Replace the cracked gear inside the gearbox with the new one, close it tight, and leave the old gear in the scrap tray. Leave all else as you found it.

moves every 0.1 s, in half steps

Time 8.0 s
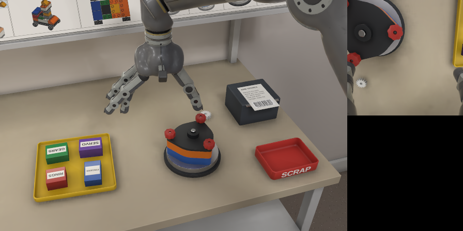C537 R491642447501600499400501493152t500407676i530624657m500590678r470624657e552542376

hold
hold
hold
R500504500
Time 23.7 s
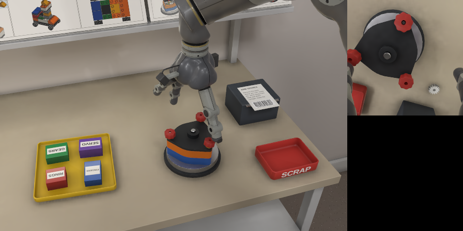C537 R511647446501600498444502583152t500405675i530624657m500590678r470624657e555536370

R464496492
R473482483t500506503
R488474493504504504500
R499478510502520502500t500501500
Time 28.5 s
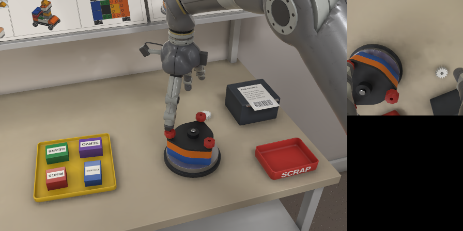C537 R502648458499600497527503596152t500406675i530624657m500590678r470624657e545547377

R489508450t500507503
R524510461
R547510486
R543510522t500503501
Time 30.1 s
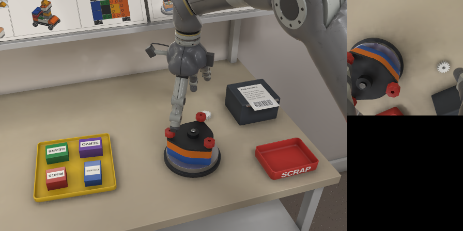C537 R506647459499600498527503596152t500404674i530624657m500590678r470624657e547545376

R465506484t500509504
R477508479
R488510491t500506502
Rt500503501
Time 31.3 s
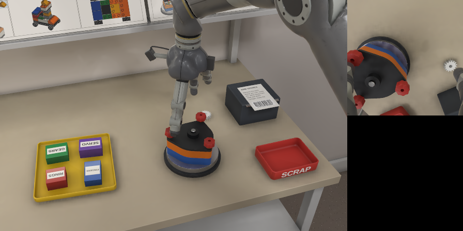C537 R507647454499600498528502596152t500405675i530624657m500590678r470624657e547542373

R474506537
R451506513t500504502
R455506476t500505502
R480506453t500505502
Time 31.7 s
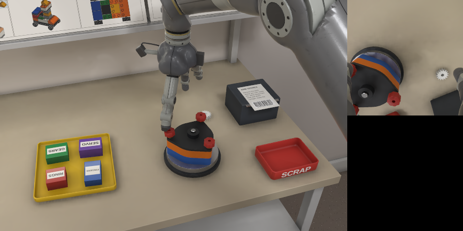C537 R501647457499600498527502596152t500405675i530624657m500590678r470624657e543546375

R516506455t500504502
R543506474
R545506510
R532504538
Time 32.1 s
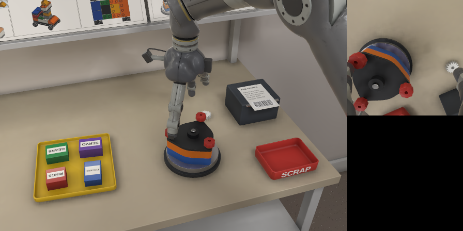C537 R506648452499600499528501596152t500406675i530624657m500590678r470624657e547541371

R498500538t500505503
R469494522
R470484508t500506503
R488476501t500507501m500496500
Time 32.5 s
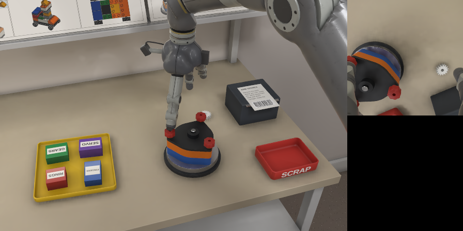C537 R504646458500600499527501596152t500409677i530624657m500590678r470624657e545545375

R502476500504502500500t500511499m500488500
R506486496502504500500t500508498m500489500
R508496494500508500500t500507498m500490499
R512496493500508500500t500507499m500489500
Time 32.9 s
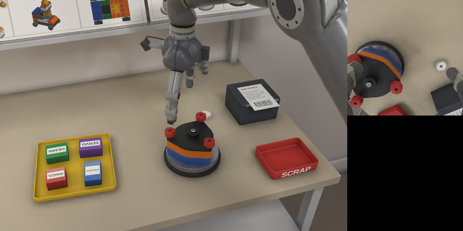C537 R505643457500600500531500595134t500420676i530624657m500577678r470624657e546542373

R514496493500508500500t500507500m500489500
R512496491500508500500t500507500m500488500
R512498491500508500500t500507500m500489500
R514498491500508500500t500507500m500489500
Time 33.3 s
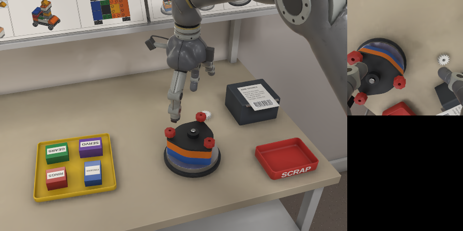C537 R507642455500600500535500594114t500427677i530624657m500564678r470624657e547540371

R512498493500508500500t500507499m500488500
R512500493500508500500t500508499m500488500
R512498493500508498500t500509500m500488500
R512498491500508498500t500509500m500488500
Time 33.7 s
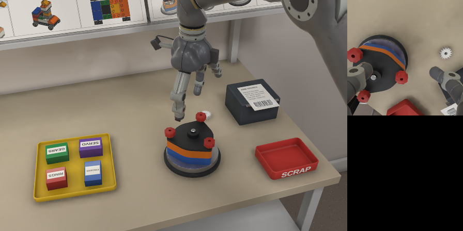C537 R510641454500600500542500591088t500437676i530624657m500548678r470624657e548538369

R512500491500508500500t500510500m500488500
R512500491500508500500t500510500m500488500
R514500493500508500500t500509500m500488500
R512502493500508500500t500511500m500494500
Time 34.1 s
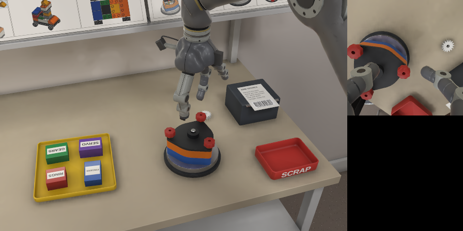C537 R513641452500600500548500588063t500448676i530624657m500534678r470624657e549536367

R512502491498510500500t500511500m500495500
R512502491498508500500t500512500
R512502493500508500500t500512500
R512502493500508500500t500512500
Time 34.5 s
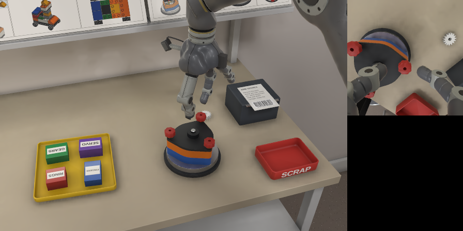C537 R515642450500600500554500584045t500460676i530624657m500529678r470624657e550535366

R512504493500506500500t500502499i500499501m500494498r500499501
R508504496500506500500t500503500i500501500m500499500r500501500
R504502496t500503499i500500501m500497499r500500501
Rt500508498i500495504m500492498r500495504
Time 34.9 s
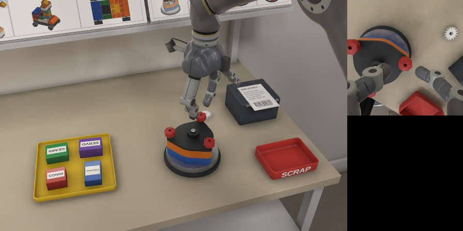C537 R517643449500600500557500582037t500466676i530626656m500527678r470626656e550534365

Rt500501500i500499501m500499500r500499501
Rt500501500i500502498m500504501r500502498
R500502502t500501501m500505502
R502516502t500501500i500502498m500498500r500502498
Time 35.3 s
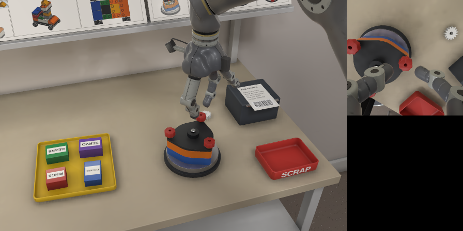C537 R517643449500600500557500582034t500469675i530622659m500526678r470622659e550534365

R502528502t500502500i500502498m500501500r500502498
R500532500i500504497m500501500r500504497
R500526500t500503500i500503497m500497500r500503497
R500514500502498500500t500504500
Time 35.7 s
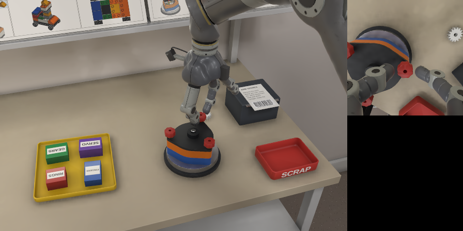C537 R517649449500600499557500582031t500471675i530624658m500526678r470624658e549536367

R502504500502494500500i500501499m500496500r500501499
R500500500500492500500t500504500m500496500
R500500500500486500500t500504500m500496500
R500500500500452500500t500504500m500496500
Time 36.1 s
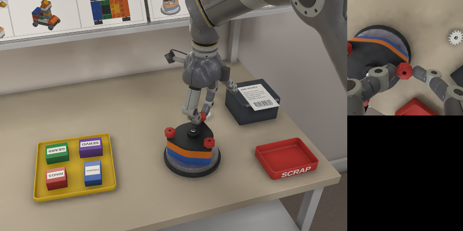C537 R517650449500600500551500586022t500475675i530625657m500521678r470625657e549536367

R500498500500414500500t500499500m500499500
R502500502500398500500t500502499i500498502m500495498r500498502
R500500500500394500500t500505498i500493506m500490496r500493506
R500500500500394500500t500507498i500493506m500489496r500493506
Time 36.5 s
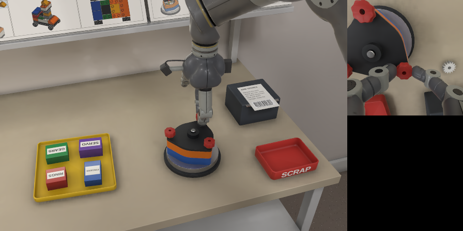C537 R517650449500600500480500598021t500475675i530623659m500519677r470623659e555535370

R502500500500400500500i500492506r500492506
R502498500498426500500t500507498i500492506r500492506
R500494500498452500500i500492506r500492506
R500488500500464500500i500492505r500492505
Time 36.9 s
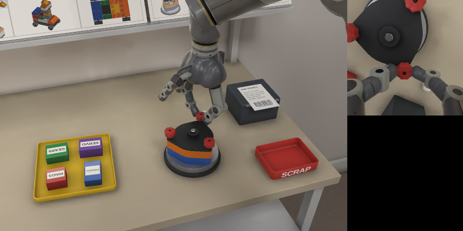C537 R517649449500600500429500570020t500476675i530613667m500519677r470613667e559535372

R502480500500468500500i500492505r500492505
R502470500500480500500i500492505r500492505
R500468500i500492505r500492505
R498478500i500493504r500493504
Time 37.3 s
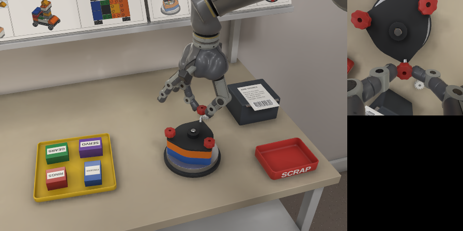C537 R517643449500600500419500558019t500476675i530603673m500519677r470603673e561533371

hold
hold
hold
R472490537500490500500
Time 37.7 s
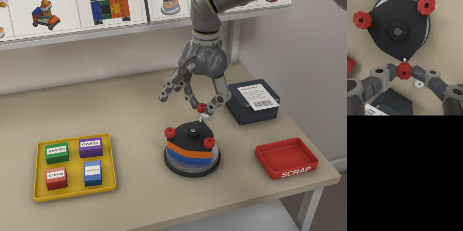C537 R517642449500600500419500558019t500476675i530599675m500519677r470599675e561533371

R444484575500482500500t500505498i500498500m500491497r500498500
R432500588500480500500t500505499m500492498
R438518581500480500500t500504499i500498501m500493498r500498501
R461552554502486500500
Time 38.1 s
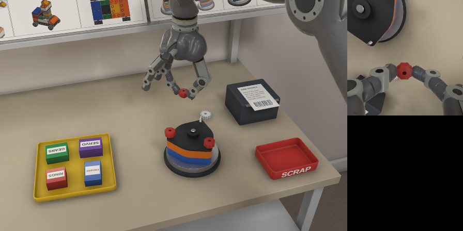C537 R504642466500600499411501546020t500476675i530596675m500519678r470596675e553549384

R485592523i500499500r500499500
R498610504i500500499m500493498r500500499
R502608500i500502499r500502499
R502582500
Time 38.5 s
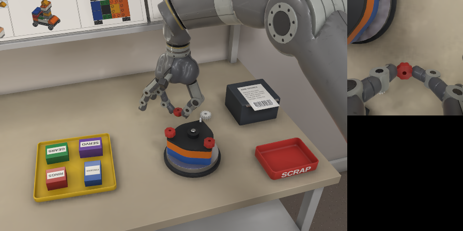C537 R502664469501600500410501544020t500476675i530596675m500520678r470596675e550560391

R502542500i500502499r500502499
R502512498i500501499
Rr500501499
Ri500501500m500494498
